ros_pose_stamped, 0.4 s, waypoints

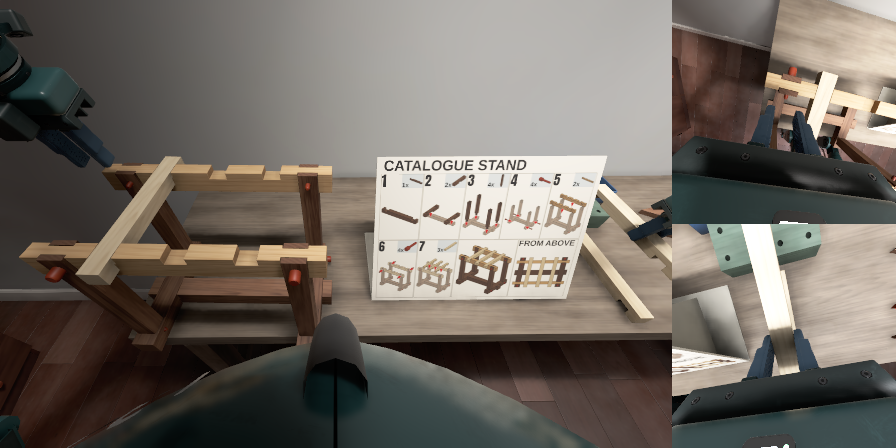R 458 -612 939, 26 0 -97, 2 -100 0, 28. L 445 350 1127, 26 0 -97, 0 -100 0, 26. Base. Head 0 48. Camera 108 0 1357, 67 0 -74, 0 -100 0
right_pose: {position: {x: 0.4580, y: -0.6122, z: 0.9388}, orientation: {x: 0.991, y: 0.010, z: 0.132, w: 0.001}}
right_gripper: {position: 0.0275}
left_pose: {position: {x: 0.4449, y: 0.3496, z: 1.1271}, orientation: {x: 0.991, y: -0.001, z: 0.132, w: 0.002}}
left_gripper: {position: 0.0263}
base: {forward: 0.0000, left: 0.0000, turn_left: 0.000}
head: {pan: -0.001, tilt: 0.837}

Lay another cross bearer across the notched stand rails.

right_pose: {position: {x: 0.4578, y: -0.6123, z: 0.9392}, orientation: {x: 0.991, y: 0.010, z: 0.132, w: 0.001}}
right_gripper: {position: 0.0000}
left_pose: {position: {x: 0.4448, y: 0.3496, z: 1.1271}, orientation: {x: 0.991, y: -0.001, z: 0.132, w: 0.002}}
left_gripper: {position: 0.0269}
base: {forward: 0.0045, left: 0.0394, turn_left: 0.003}
head: {pan: -0.003, tilt: 0.835}
